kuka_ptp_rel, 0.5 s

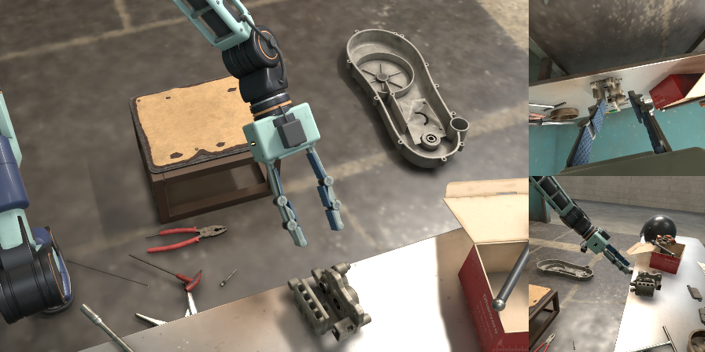R joints -104 76 -29 77 -41 34 124, 287 592 479, 76 11 -64, -14 99 0, 52. Torso joints 84. Camera 754 319 1271, -58 23 -78, 35 94 2

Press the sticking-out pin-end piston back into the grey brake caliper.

PTP_REL {A1 3.78, A2 5.25, A3 -0.82, A4 -4.45, A5 -0.17, A6 -2.94, A7 0.45}
